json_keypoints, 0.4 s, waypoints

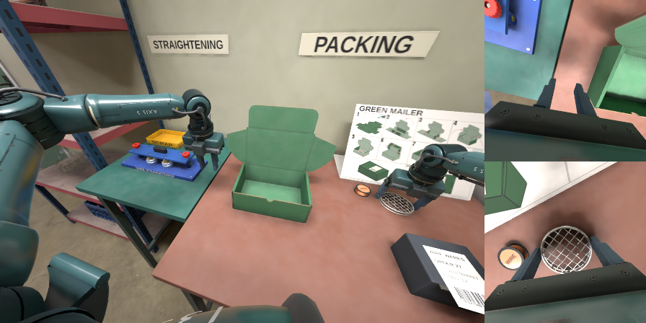R 633 -374 15, 15 -3 -99, -20 -98 0, 94. L 491 262 126, 10 1 -100, 7 -100 0, 36. Base. Camera 113 26 454, 77 24 -59, 30 -95 0
{"right": {"points": [615.1, -369.5, 133.5, 644.6, -317.8, 14.8, 622.2, -429.2, 15.1]}, "left": {"points": [479.7, 260.7, 245.3, 493.3, 233.8, 125.8, 489.5, 290.0, 126.0]}, "base": [0.0, 0.0, 0.000]}

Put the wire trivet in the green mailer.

{"right": {"points": [610.2, -352.9, 188.1, 638.8, -302.2, 69.4, 617.9, -411.4, 69.8]}, "left": {"points": [479.7, 260.8, 245.1, 493.3, 233.8, 125.5, 489.5, 290.1, 125.7]}, "base": [0.1, 0.0, 0.000]}
